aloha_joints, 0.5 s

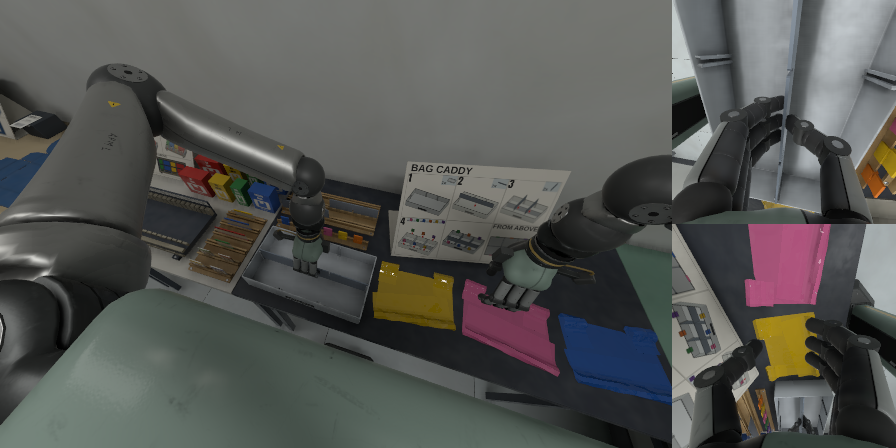R joints 123 54 -126 132 -72 8 -16, 400 -265 932, 0 0 -100, -100 0 0, 50, tips 0 -35 145, 23 33 146, 0 33 146, -23 33 146. L joints 99 37 -120 124 -66 1 -8, 365 172 818, -15 1 -99, 99 -3 -15, 0, tips 0 9 144, 23 -6 146, 0 -6 146, -23 -6 147. Torso joints 705. Base. Head 17 54. Camera 124 21 1421, 55 17 -82, 29 -96 0
[1.721, 0.639, -2.102, 2.160, -1.157, 0.010, -0.140, 0.00, 0.000, 0.009, 0.144, 0.023, -0.006, 0.146, 0.000, -0.006, 0.146, -0.023, -0.006, 0.147, 2.148, 0.946, -2.197, 2.307, -1.251, 0.146, -0.288, 0.39, 0.000, -0.035, 0.145, 0.023, 0.033, 0.146, 0.000, 0.033, 0.146, -0.023, 0.033, 0.146, 0.705, 0.000, 0.000, 0.000, 0.299, 0.951]

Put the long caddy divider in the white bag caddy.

[1.714, 0.629, -2.128, 2.147, -1.131, -0.005, -0.148, 0.00, 0.000, -0.013, 0.131, 0.023, 0.008, 0.140, 0.000, 0.008, 0.140, -0.023, 0.009, 0.139, 2.144, 0.945, -2.199, 2.305, -1.249, 0.142, -0.289, 0.40, 0.000, -0.035, 0.144, 0.023, 0.033, 0.147, 0.000, 0.033, 0.147, -0.023, 0.033, 0.147, 0.706, 0.000, 0.000, 0.000, 0.296, 0.953]
